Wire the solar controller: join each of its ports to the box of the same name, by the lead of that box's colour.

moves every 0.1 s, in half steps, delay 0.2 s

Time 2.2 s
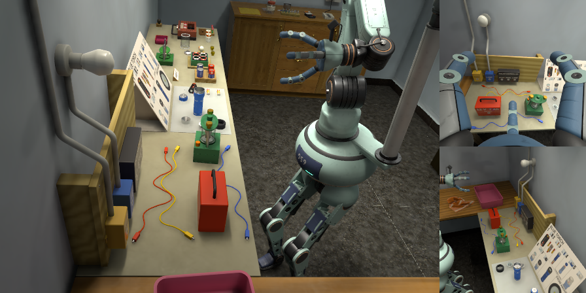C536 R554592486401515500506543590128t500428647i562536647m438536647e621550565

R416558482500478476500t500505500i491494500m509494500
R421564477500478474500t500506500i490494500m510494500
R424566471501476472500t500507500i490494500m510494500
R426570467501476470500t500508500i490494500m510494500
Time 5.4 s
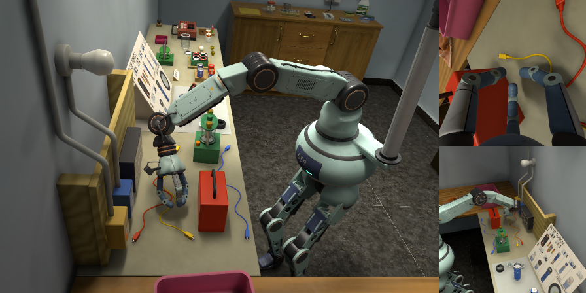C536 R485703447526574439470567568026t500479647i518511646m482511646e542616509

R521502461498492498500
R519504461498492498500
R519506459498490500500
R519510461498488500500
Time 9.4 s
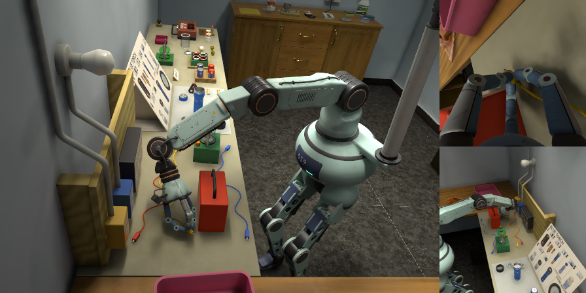C536 R495710429539571442460570559006t500492642i511504643m487504644e543631498

hold
R496488499500508498500t500507496i479493487m522494486
R490474498501516496500i478492486m524493485
R482470499500524498500t500508495i478492485m524493484
R476474496500530498500t500507496
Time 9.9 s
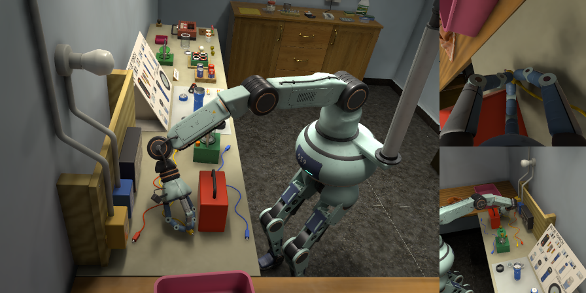C536 R494709429538571441462570560006t500492642i511504643m488504644e543629498

R475478492498534498500
R476482488498536498500i478493486m525494484
R476488488500536500500
R478490488500536500500
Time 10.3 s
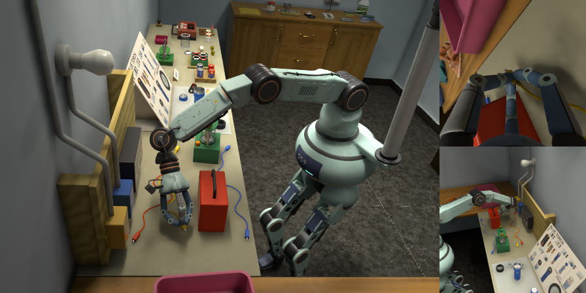C536 R490703428526570434476571566005t500493642i511504643m488504644e544620500

R478492486500536500500t500506497
R480494486502536500500
R480496486502536500500
R480494486500536500500i477494485m526494483
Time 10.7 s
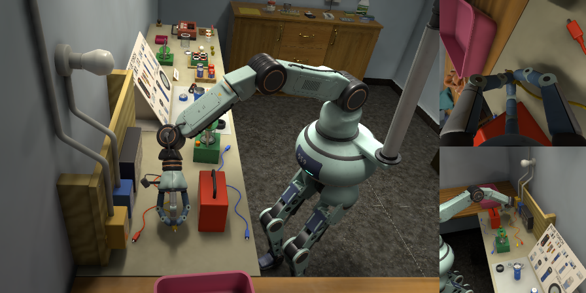C536 R484700425508570429496572570005t500493642i511504643m488504644e547612500

R482496487500538498500t500505497
R482496487500538500500
R484496487500536500500
R484496485500536500500
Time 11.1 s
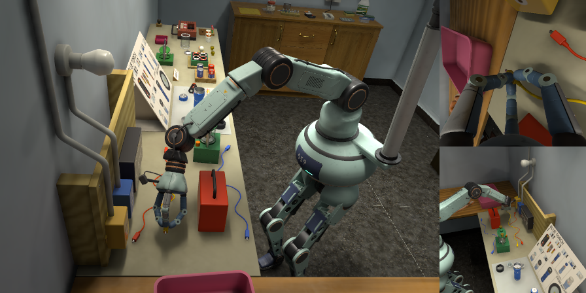C536 R479699422489570429515571568005t500493642i511504643m488504644e550606498

R486496487502536500500
R486494487502536500500t500504498i476494485
R486494487500536500500m527494482
R488496488500536500500
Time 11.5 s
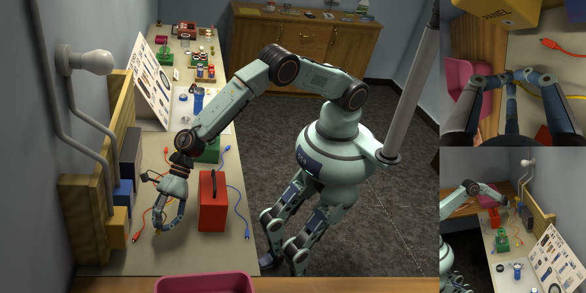C536 R475699419471570435533571562005t500493642i511504643m488504644e553602494

R490496488500536500500
R489494490500538500500i476493484
R489494490500536502500
R489494490500536502500t500503498
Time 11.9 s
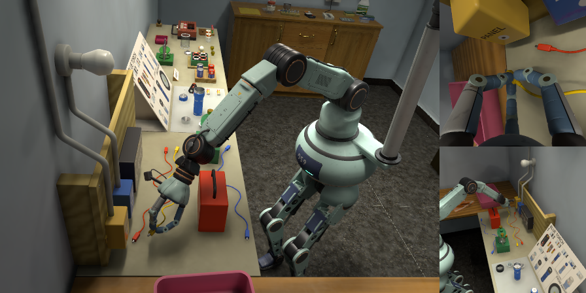C536 R472697417455570445549571550005t500493642i511504643m488504644e557600490

R491494492500536502500i476494484
R493494491500536502500m528494481
R493494491500536500500t500503499
R493494493500536500500
